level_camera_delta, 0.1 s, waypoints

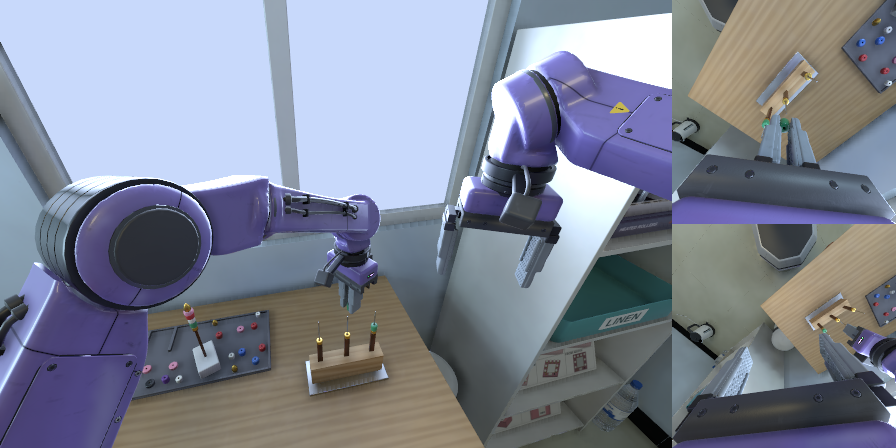R 201 250 301, 0 100 0, -97 0 25, 94. L 31 452 429, 0 100 0, -69 0 72, 14. Base. Camera 699, 0 51 86, 100 0 0

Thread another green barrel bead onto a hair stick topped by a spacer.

R500500500 L495515499500501500486 B500500500
